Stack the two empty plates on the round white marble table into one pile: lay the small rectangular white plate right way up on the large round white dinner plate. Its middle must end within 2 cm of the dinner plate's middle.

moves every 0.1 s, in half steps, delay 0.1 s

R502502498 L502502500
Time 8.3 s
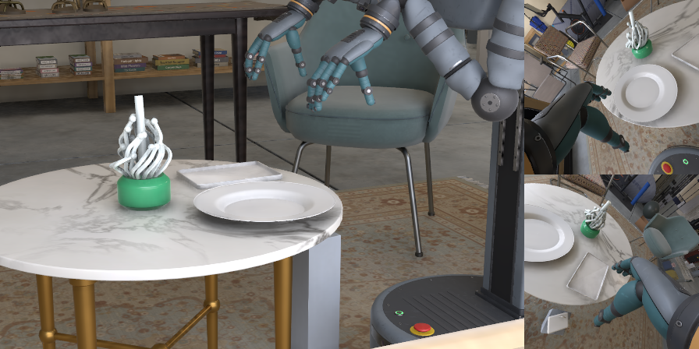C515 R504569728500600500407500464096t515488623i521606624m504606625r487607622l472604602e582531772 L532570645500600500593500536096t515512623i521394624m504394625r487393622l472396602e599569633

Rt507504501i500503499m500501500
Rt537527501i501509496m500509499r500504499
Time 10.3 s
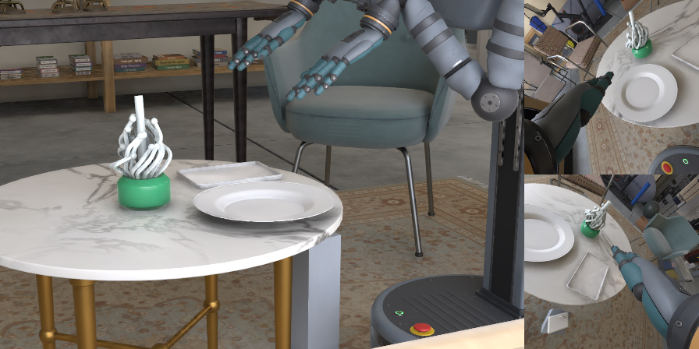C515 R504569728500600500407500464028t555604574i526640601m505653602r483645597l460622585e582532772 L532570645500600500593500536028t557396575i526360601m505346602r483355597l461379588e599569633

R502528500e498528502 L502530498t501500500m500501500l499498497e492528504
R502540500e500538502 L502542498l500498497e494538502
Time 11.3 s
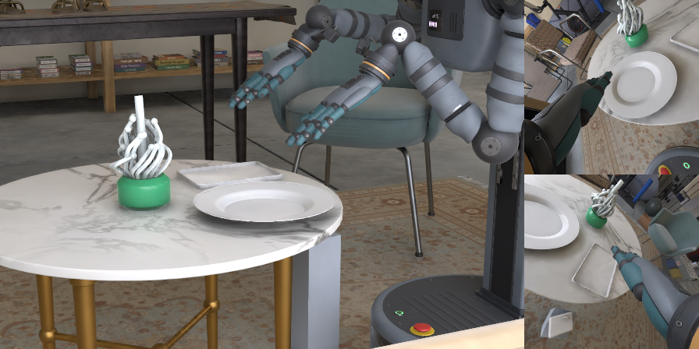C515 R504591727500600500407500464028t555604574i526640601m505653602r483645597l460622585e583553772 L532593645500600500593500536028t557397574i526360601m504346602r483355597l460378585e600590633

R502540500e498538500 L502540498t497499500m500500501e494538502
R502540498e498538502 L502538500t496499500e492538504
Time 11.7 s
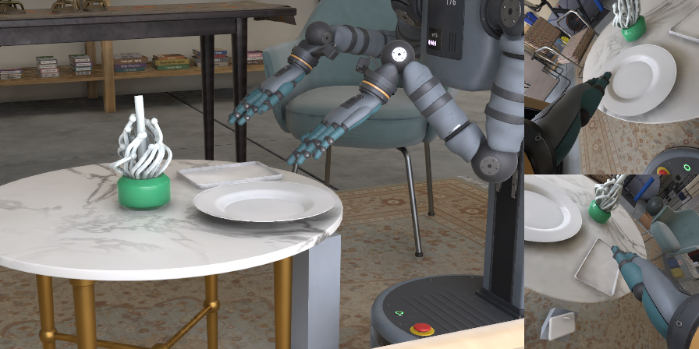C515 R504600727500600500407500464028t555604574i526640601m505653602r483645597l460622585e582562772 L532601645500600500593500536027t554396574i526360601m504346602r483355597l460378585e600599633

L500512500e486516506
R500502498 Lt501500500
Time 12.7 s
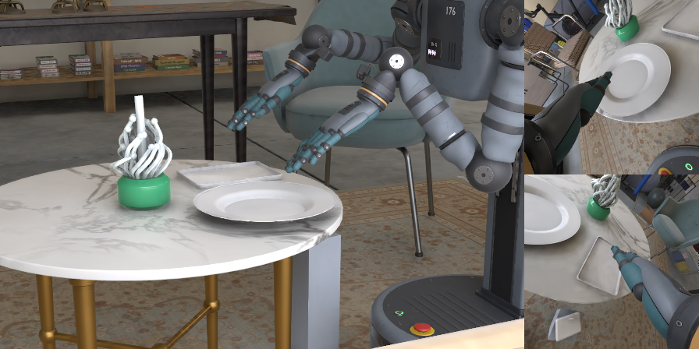C515 R504600726508599494404506471028t555604574i526640601m505653602r483645597l460622585e578563772 L531603647501600497596500528026t555396574i526360601m504350606r483355597l460378585e596601630

R492494490484520482500 L492508522494522498500m500497496e466492473
R490494492482520480500 L490508520494522498500e466490475
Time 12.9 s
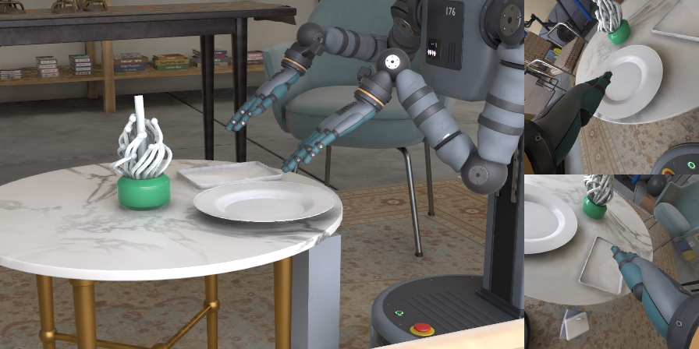C515 R503600725513598488403510477028t555604574i526640601m505653602r483645597l460622585e577563772 L530604649502600495598499522025t555396574i526360601m504351608r483355597l460378585e595601628

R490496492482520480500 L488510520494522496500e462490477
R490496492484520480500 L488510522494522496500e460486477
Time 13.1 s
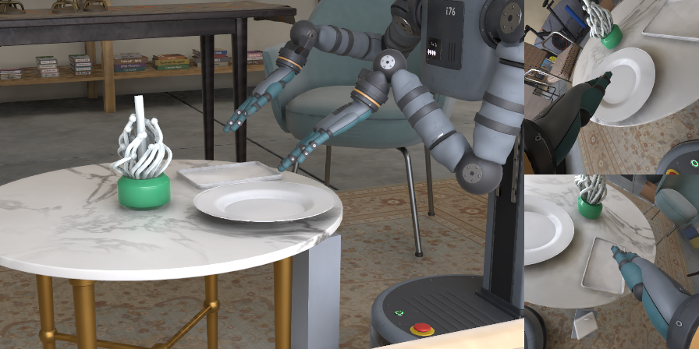C515 R502599724521595478403518485028t555604574i526640601m505653602r483645597l460622585e572562773 L529605652503600492599498511026t555396574i526360601m504350606r483355597l460378585e590599623

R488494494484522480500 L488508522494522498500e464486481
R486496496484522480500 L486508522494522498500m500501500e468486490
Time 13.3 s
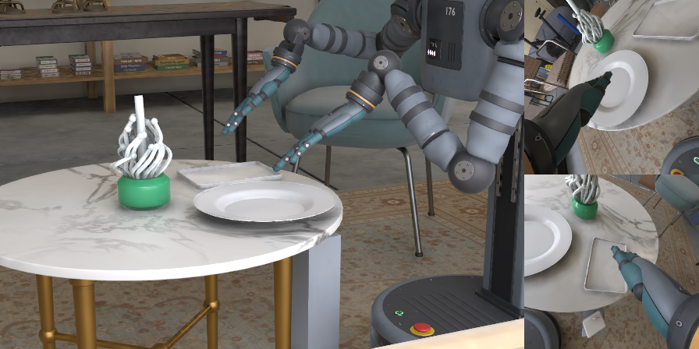C515 R501598723525593472403523490028t555604574i526640601m505653602r483645597l460622585e570561773 L527606654503599489600497505026t555396574i526360601m504350606r483355597l460378585e588599622

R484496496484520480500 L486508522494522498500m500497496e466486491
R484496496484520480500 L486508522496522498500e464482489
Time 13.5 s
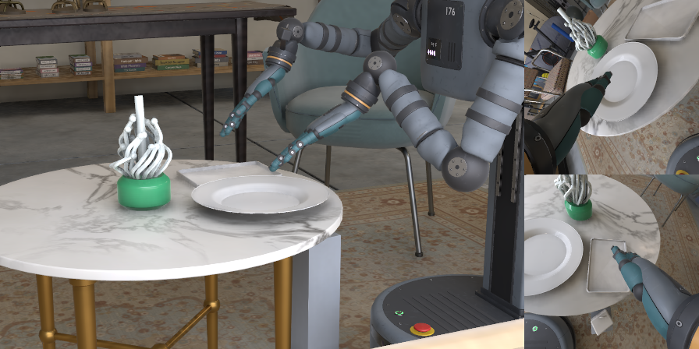C515 R499597722531587462405532497028t555604574i526640601m505653602r483645597l460622585e566559773 L525606657503599486600496494025t555396574i526360601m504352608r483355597l460378585e583597619

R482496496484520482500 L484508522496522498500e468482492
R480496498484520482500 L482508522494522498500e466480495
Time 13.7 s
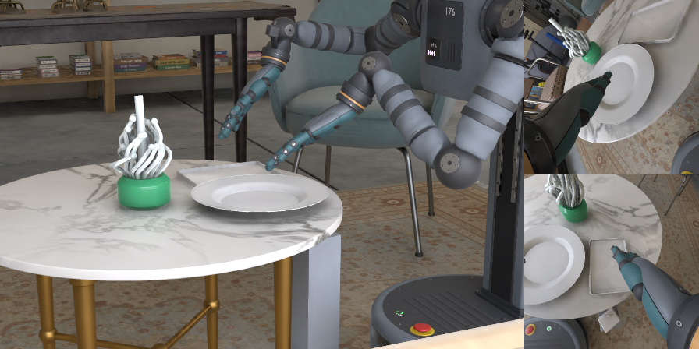C515 R497596722534582454408539503028t555604574i526640601m505653602r483645597l460622585e563557773 L523607659503599483599495485026t555396574i526360601m504350607r483355597l460378585e580595618

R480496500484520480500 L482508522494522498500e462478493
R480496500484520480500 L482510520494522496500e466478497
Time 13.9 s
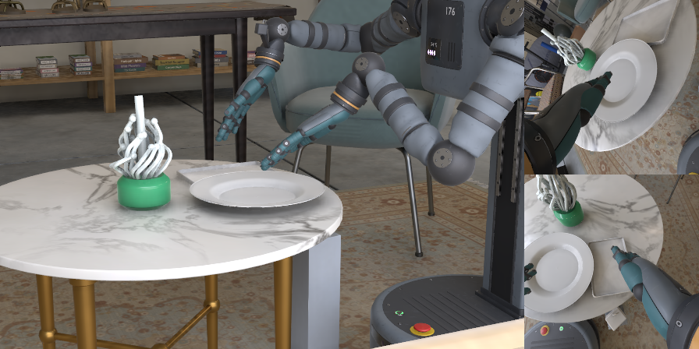C515 R495596721536576446412547507028t555604574i526640601m505653602r483645597l460622585e560555773 L521608662503598480597493477026t555396574i526360601m504350606r483355597l460378585e576593617

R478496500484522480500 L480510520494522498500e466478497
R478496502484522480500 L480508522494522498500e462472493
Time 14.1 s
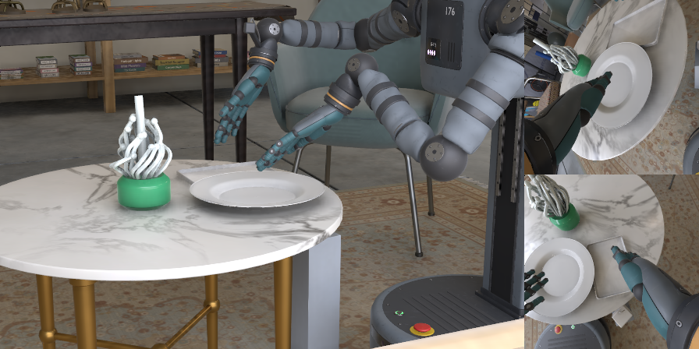C515 R492595721538569438417554511028t555604574i526640601m505653602r483645597l460622585e558553773 L519609664502597477595491469026t555396574i526360601m504350606r483355597l460378585e572590616

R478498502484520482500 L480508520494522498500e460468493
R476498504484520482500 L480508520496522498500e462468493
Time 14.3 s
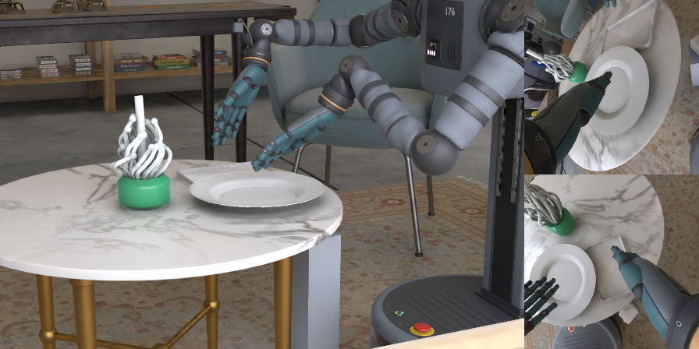C515 R489594721537562431422561513028t555604574i526640601m505653602r483645597l460622585e555550773 L516610666501597475591489461026t555396574i526360601m504350606r483355597l460378585e568587615

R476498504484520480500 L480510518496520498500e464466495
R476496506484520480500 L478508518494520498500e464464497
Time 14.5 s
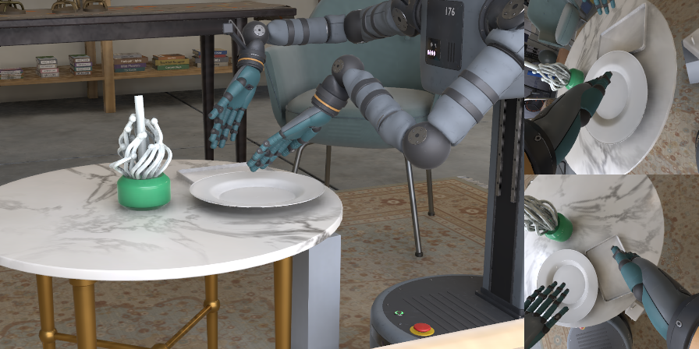C515 R487594721537555425428568515028t555604574i526640601m505654602r483645597l460622585e552546773 L514611669500596473588487454026t555396574i526360601m504350606r483355597l460378585e565584614

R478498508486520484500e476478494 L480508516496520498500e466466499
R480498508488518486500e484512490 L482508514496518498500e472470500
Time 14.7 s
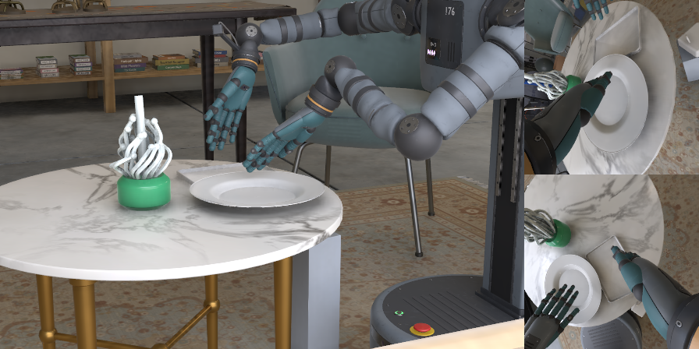C515 R483593722534548419434574516028t555604574i526640601m505654602r483645597l460622585e549544772 L511612670499596470584485448026t555396574i526360601m504350606r483355597l460378585e561580614

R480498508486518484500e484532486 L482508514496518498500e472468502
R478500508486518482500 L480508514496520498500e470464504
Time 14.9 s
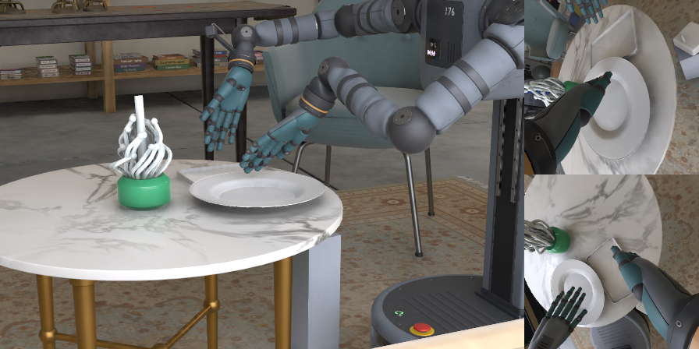C515 R481592723531541414440579516028t555604574i526640601m505654602r483645597l460622585e548547771 L509612672498595469580483442026t555396574i526360601m504350606r483355597l460378585e558577614

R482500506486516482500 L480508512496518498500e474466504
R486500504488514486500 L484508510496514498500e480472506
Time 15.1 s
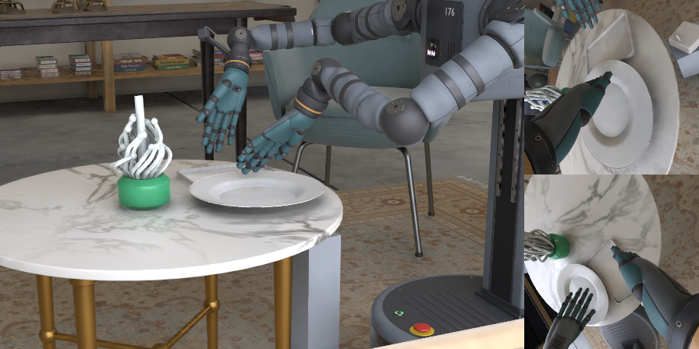C515 R479592724528536411446582516028t555604574i526640601m505654602r483645597l460622585e547549770 L507613673497594467576481438026t555396574i526360601m504350606r483355597l460378585e557575614

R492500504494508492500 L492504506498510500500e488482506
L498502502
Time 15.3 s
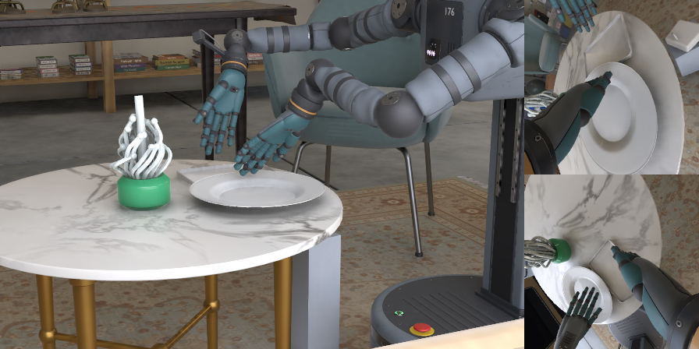C515 R477592724526530408451586515028t555604574i526640601m505654602r483645597l460622585e545553768 L505613674496594466572479434026t555396574i526360601m504350606r483355597l460378585e554571615

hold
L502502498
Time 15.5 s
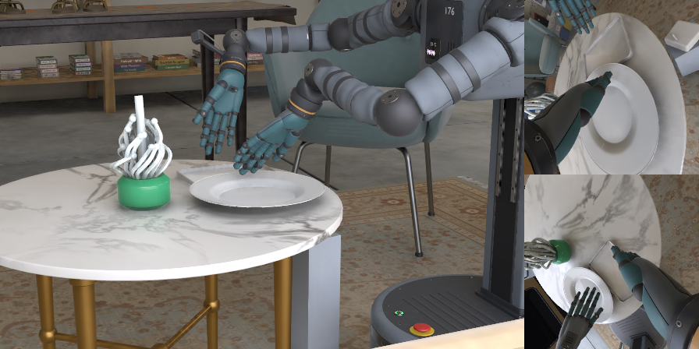C515 R477592724526530408451586515028t555604574i526640601m505654602r483645597l460622585e545553767 L505614674495594466572480434026t555396574i526360601m504350606r483355597l460378585e554571615

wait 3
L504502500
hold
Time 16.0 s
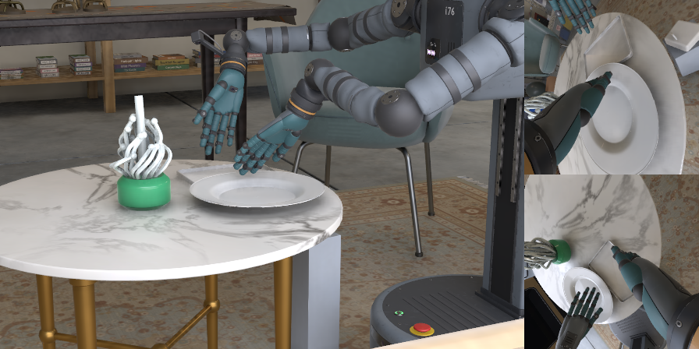C515 R477592724526530408451586515028t555604574i526640601m505654602r483645597l460622585e545553768 L505614674495594466572480434026t555396574i526360601m504350606r483355597l460378585e554571615

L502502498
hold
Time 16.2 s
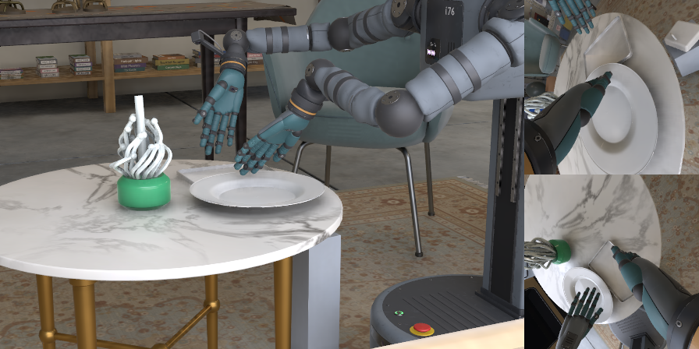C515 R477592724526530408451586515028t555604574i526640601m505654602r483645597l460622585e545553768 L506614674495594466572480434026t555396574i526360601m504350606r483355597l460378585e554572615

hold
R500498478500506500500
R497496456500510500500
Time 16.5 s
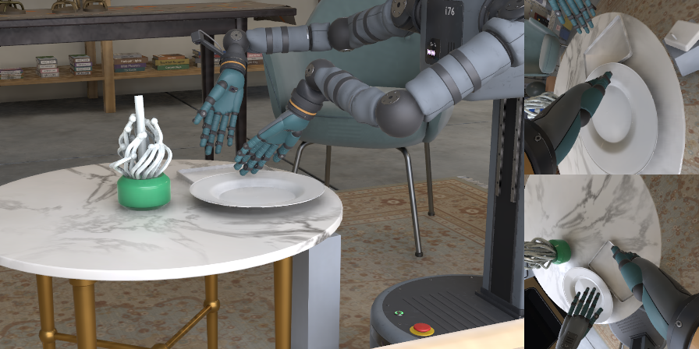C515 R476592724525530408451586515028t555604574i526640601m505654602r483645597l460622585e545553768 L505614674495594466572480434026t555396574i526360601m504350606r483355597l460378585e554572615

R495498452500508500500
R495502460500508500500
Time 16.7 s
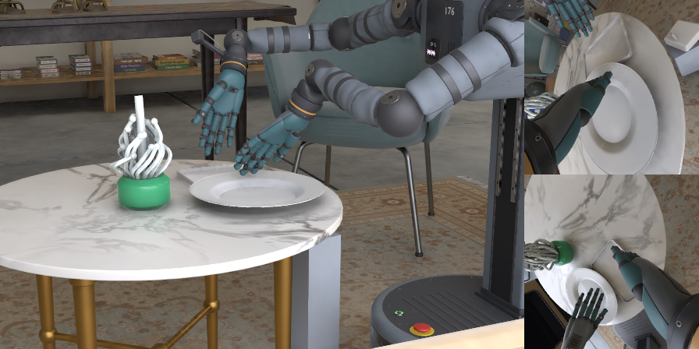C515 R476591718522531407452586517028t555604574i526640601m505654602r483645597l460622585e545553768 L506614674495594466572480434026t555396574i526360601m504350606r483355597l460378585e554572615

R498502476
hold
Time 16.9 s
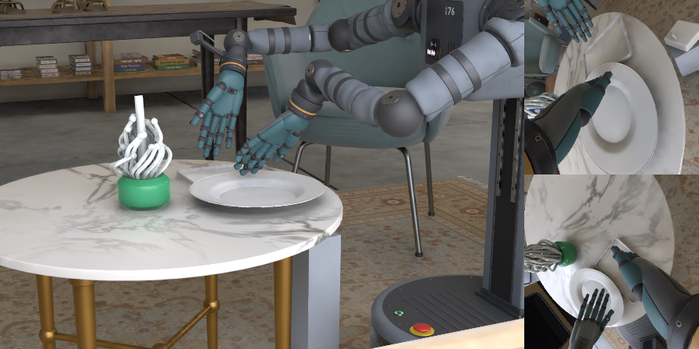C515 R475591714519530407452586518028t555604574i526640601m505654602r483645597l460622585e545553767 L505614674495594466572480434026t555396574i526360601m504350606r483355597l460378585e554571615

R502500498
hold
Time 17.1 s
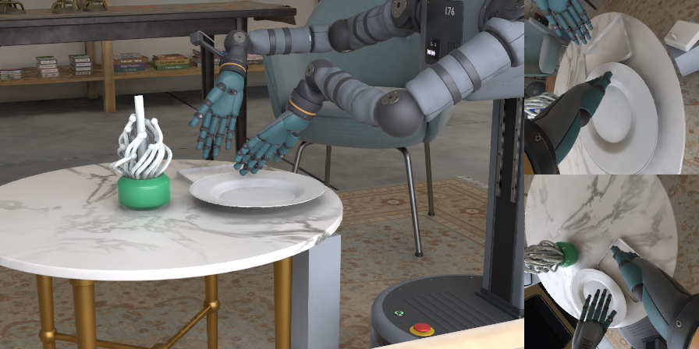C515 R475591714519530407452586518028t555604574i526640601m505654602r483645597l460622585e545553767 L505614674495594466572480434026t555396574i526360601m504350606r483355597l460378585e554571615

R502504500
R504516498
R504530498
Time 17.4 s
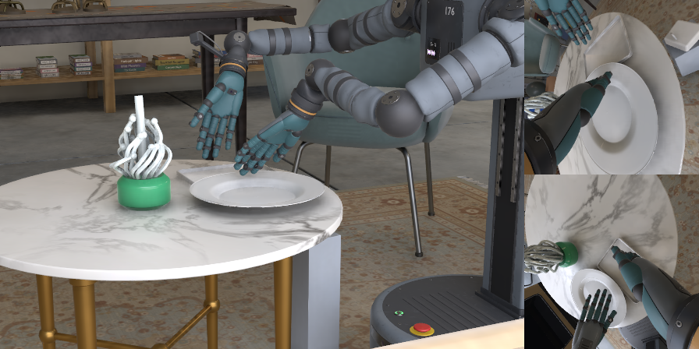C515 R475592714519530407452586518028t555604574i526640601m505654602r483645597l460622585e545554767 L505614674495594466572480434026t555396574i526360601m504350606r483355597l460378585e554571615

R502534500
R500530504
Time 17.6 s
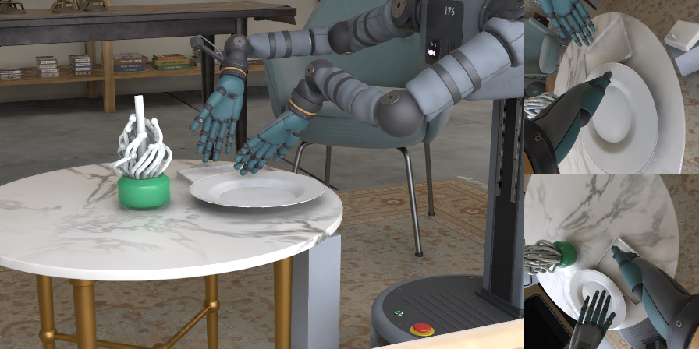C515 R475596714519530407452586518028t555604574i526640601m505654602r483645597l460622585e545556766 L505614674495594466572480434026t555396574i526360601m504350606r483355597l460378585e554571615

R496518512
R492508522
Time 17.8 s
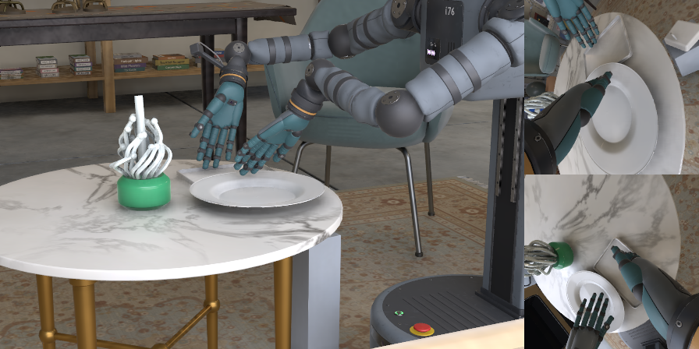C515 R475598715519530407452586518028t555604574i526640601m505653602r483645598l460622585e544557766 L505614674495594466572480434026t555396574i526360601m504350606r483355597l460378585e554571615

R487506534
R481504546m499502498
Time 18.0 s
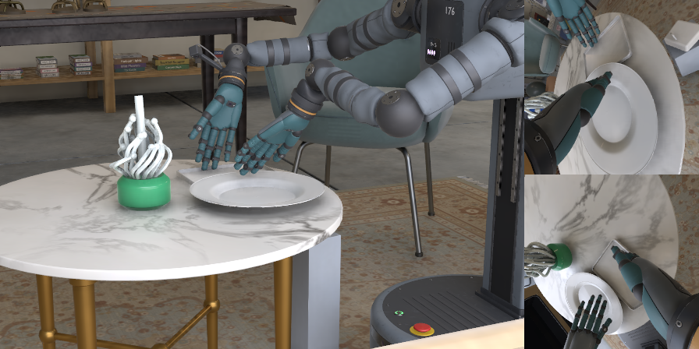C515 R473599717519530407452586518027t555604574i526640601m505652604r483643599l460622585e543558765 L506614674495594466572480434026t555396574i526360601m504350606r483355597l460378585e554571615

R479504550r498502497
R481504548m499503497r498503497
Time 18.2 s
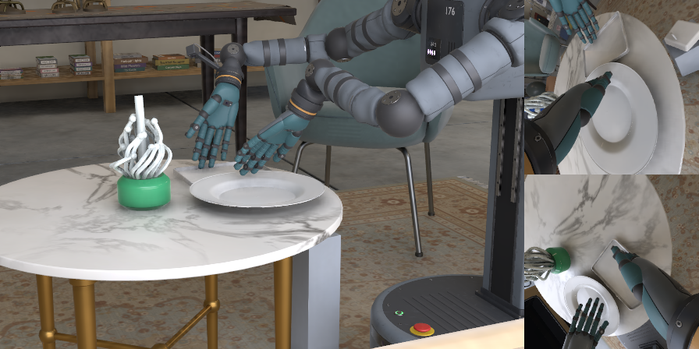C515 R471599722519530407452586518027t555604574i526640601m505652604r483643600l460622585e541559763 L506614674495594466572480434026t555396574i526360601m504350606r483355597l460378585e554571615

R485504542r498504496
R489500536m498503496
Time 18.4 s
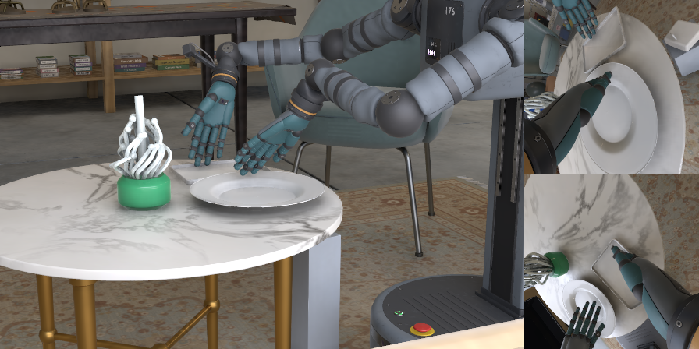C515 R468599727519530406452586517027t555604574i526640601m505652604r483643600l460622585e538559761 L506614674495594466572480434026t555396574i526360601m504350606r483355597l460378585e554571615

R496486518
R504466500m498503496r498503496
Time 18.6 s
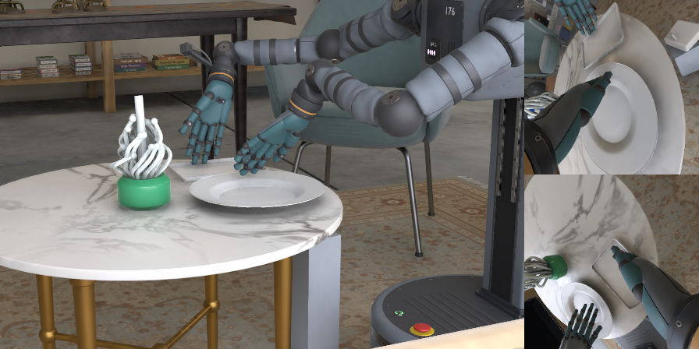C515 R467598731519530407452586518028t555604574i526640601m504653602r482645598l460622585e537558760 L505614674495594466572480434026t555396574i526360601m504350606r483355597l460378585e554572615

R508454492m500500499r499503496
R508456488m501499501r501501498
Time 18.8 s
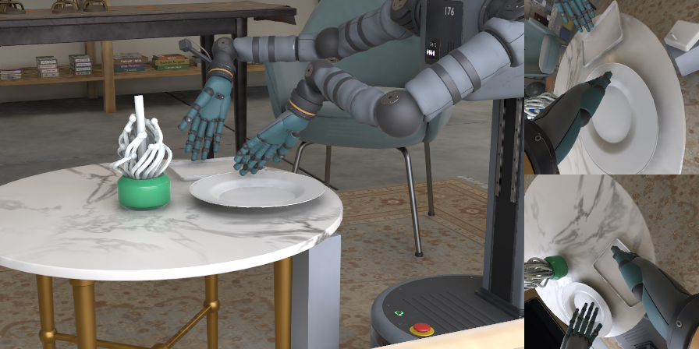C515 R467594730519530407452586518028t555604574i526640601m503655600r481646596l460622585e538556762 L505614674495594466572480434026t555396574i526360601m504350606r483355597l460378585e554572615

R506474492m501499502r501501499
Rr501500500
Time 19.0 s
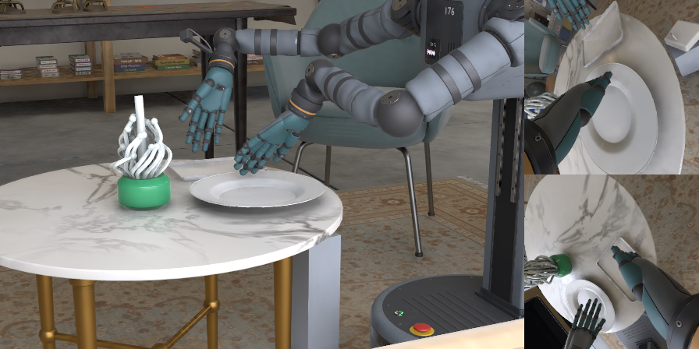C515 R468589729519531407452586518028t555604574i526640601m504654601r482646596l460622585e538555763 L506614674495594466572480434026t555396574i526360601m504350606r483355597l460378585e554571615

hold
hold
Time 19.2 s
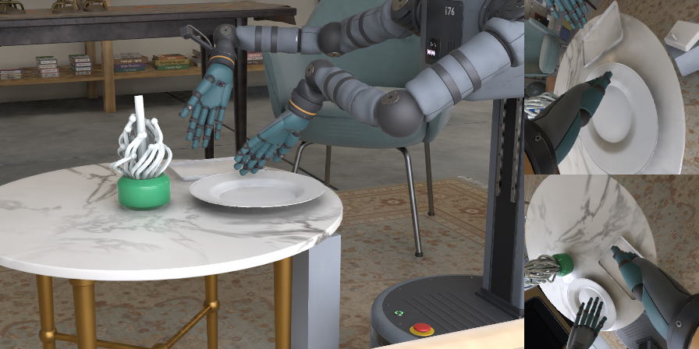C515 R468589729519531407452586518028t555604574i526640601m504654602r482647596l460622585e538555763 L505614674495594466572480434026t555396574i526360601m504350606r483355597l460378585e554571615

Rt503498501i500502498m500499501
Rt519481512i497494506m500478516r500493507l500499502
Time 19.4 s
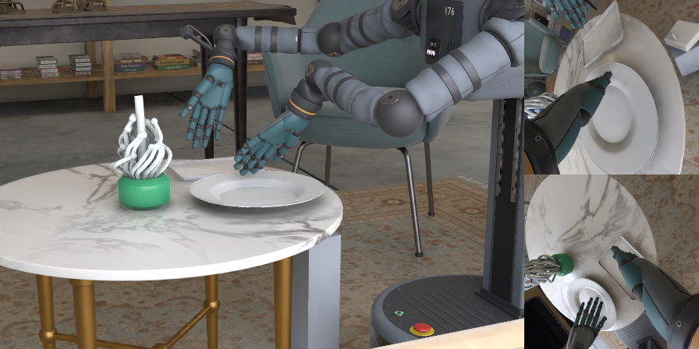C515 R468589729519530407452586518028t556604574i526640601m504653602r482647595l460622585e538555763 L505614674495594466572480434026t555396574i526360601m504350606r483355597l460378585e554571615

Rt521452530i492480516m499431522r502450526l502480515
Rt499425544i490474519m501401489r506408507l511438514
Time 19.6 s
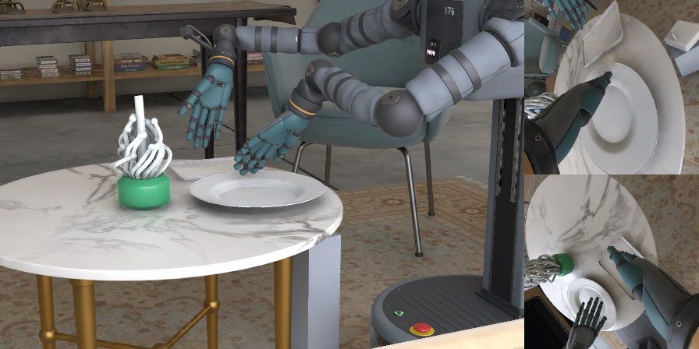C515 R468589729519530407452586518029t568594581i524637605m504639614r482641602l460621587e538555763 L505614674495594466572480434026t555396574i526360601m504350606r483355597l460378585e554571615

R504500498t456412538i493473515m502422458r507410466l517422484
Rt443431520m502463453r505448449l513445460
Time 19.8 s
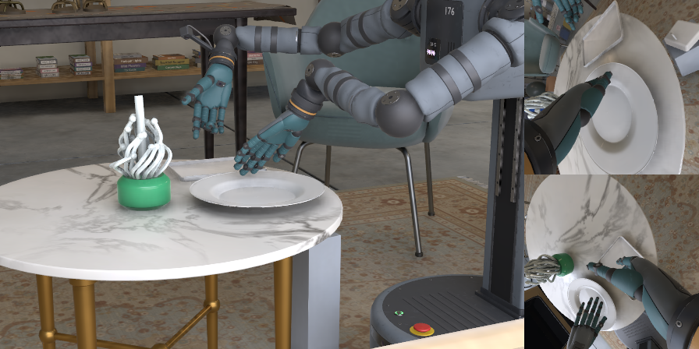C515 R468589729519530407452586518031t570544613i517618618m505562611r487570615l468576603e538555763 L505614674495594466572480434026t555396574i526360601m504350606r483355597l460378585e554572615

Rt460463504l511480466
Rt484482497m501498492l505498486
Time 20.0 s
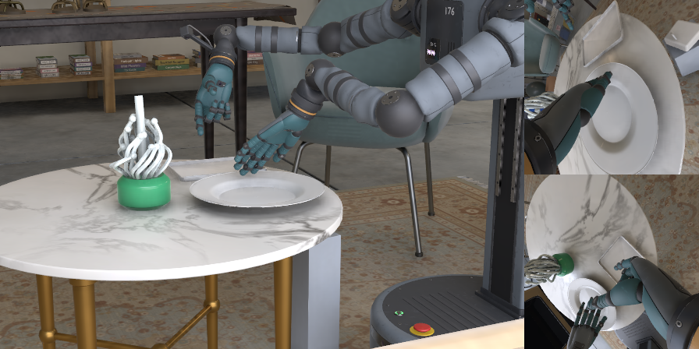C515 R468589729519530407452586518062t528499626i516607623m506544578r490540575l477540570e539555763 L505614674495594466572480434026t555396574i526360601m504350606r483355597l460378585e554572615

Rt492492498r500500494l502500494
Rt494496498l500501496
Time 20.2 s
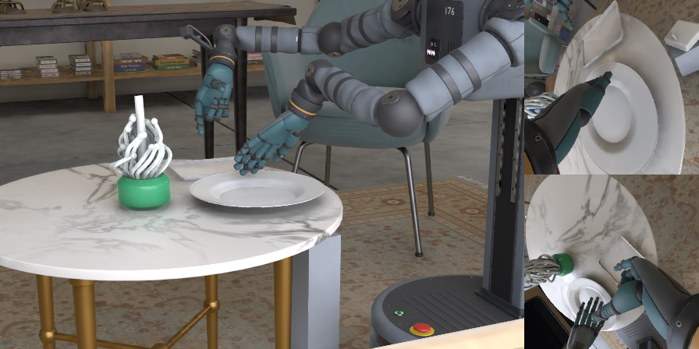C515 R468589729519530407452586518071t520489624i515606623m506544575r490540569l479539562e539555763 L505614674495594466572480434026t555396574i526360601m504350606r483355597l460378585e554572615

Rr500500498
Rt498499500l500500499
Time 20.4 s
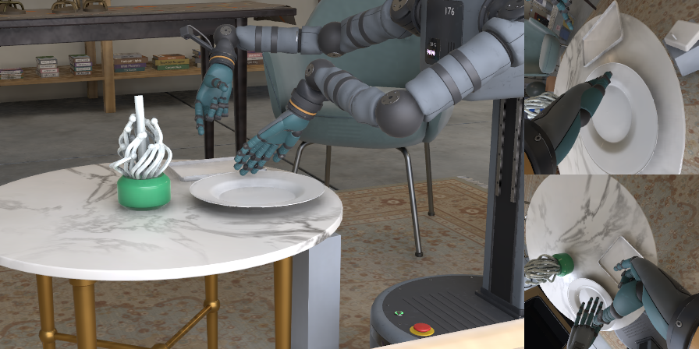C515 R468589729519530407452586518071t516488623i515606623m506544575r490540566l478539560e539555763 L505614674495594466572480434026t555396574i526360601m504350606r483355597l460378585e554571615

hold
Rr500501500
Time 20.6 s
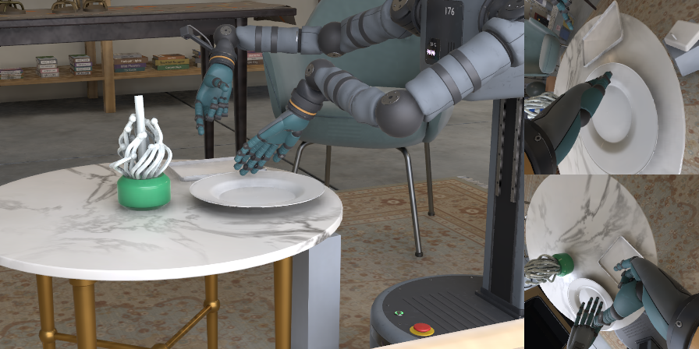C515 R468589729519530407452586518072t515487623i515606623m506544575r490540566l479539560e539555763 L505614674495594466572480434026t555396574i526360601m504350606r483355597l460378585e554571615

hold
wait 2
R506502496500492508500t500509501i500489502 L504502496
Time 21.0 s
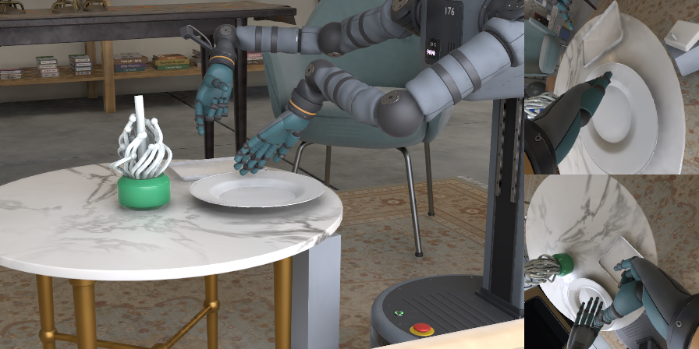C515 R468589729519530407452586518072t515488623i515606623m506544575r490540566l479539560e539555763 L505614674495594466572480434026t555396574i526360601m504350606r483355597l460378585e554571615

R512504492500484514500t500514501i499484501 L508502490e494488488
R516506490500478518500t500514499i499483495 L510500486e492482482
